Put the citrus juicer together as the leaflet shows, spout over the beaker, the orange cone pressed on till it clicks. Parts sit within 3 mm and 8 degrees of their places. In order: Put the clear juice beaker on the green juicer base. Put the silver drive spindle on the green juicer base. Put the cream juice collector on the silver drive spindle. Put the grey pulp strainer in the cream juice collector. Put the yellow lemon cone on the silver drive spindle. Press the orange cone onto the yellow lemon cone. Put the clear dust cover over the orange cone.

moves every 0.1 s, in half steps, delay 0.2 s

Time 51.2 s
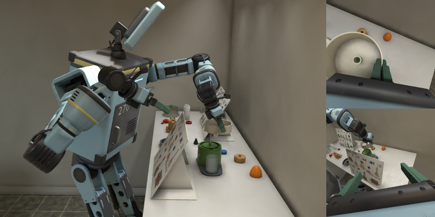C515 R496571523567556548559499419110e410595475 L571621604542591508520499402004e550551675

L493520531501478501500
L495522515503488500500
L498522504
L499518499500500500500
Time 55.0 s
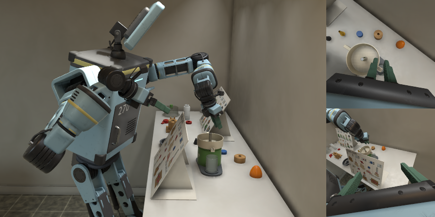C515 R496572523567556548559499419110e410596475 L568620614539590518539501408018e550550679

hold
hold
hold
B500501500
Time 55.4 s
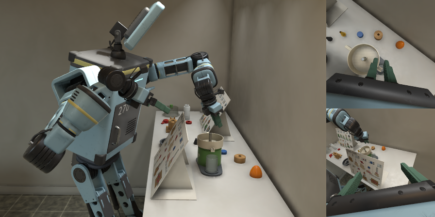C515 R496572523567556548559499419110e410596475 L568619614539590518539501408018e550550679

B498503500
B496507500
B495512500
B493516500
B491519501
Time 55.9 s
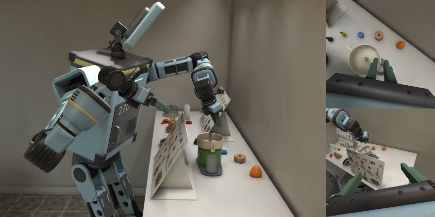C515 R496572526567556548559499419110e409596479 L568619617539590518539502408018e550550682

L501500501 B489522501
B488525500
B487527500
B486530501
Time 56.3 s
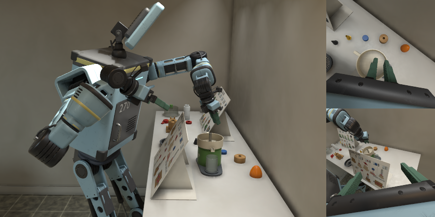C515 R496572537567556548559499419110e409596489 L568619628539590518539502408018e549550692

B485533501
B484535501
B483536501
B482537501
